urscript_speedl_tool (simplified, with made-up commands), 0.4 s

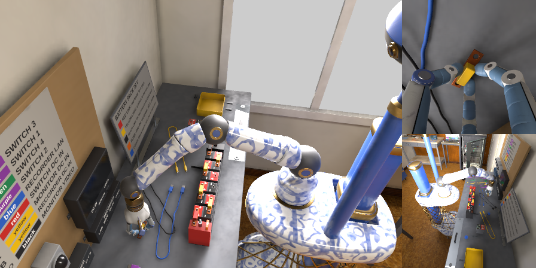R -210 1058 626, 0 100 1, -99 0 17, 19, tips 0 -18 147, 15 9 147, -15 9 147. Base. Camera 1075, 1 67 74, 100 -2 0

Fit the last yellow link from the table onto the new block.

speedl(in_tool([0.000, 0.000, 0.000, 0.00, 0.00, 0.00]), a=5)
rq_move(255)
set_thumb([0.000, 0.032, -0.015])
set_index([-0.034, -0.021, -0.018])
set_middle([0.035, -0.021, -0.023])
set_base([0.000, 0.000, 0.000])
